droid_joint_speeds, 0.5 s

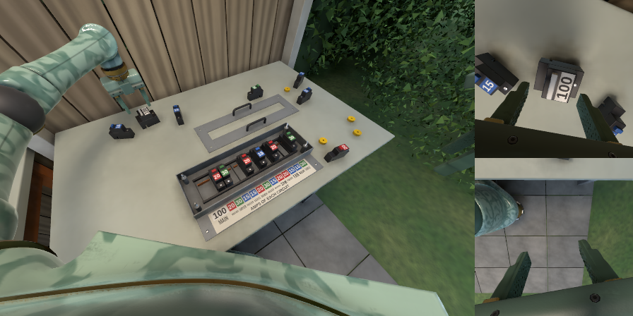R joints 126 80 -107 116 -122 120 -59, 391 -400 213, 0 0 -100, 80 -60 0, 66. L joints 85 47 -73 51 114 -111 -95, 582 470 90, -1 1 -100, 72 -69 -1, 66. Torso joints 327. Base. Head 9 56. Camera 140 11 490, 55 9 -83, 15 -99 0

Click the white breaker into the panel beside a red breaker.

[0.00, 0.00, 0.00, 0.00, 0.00, 0.00, 0.00, 0.40, -0.11, -0.10, 0.03, -0.18, -0.12, 0.19, -0.17, 0.40, 0.000, 0.000, 0.000, 0.000, 0.00, 0.00]
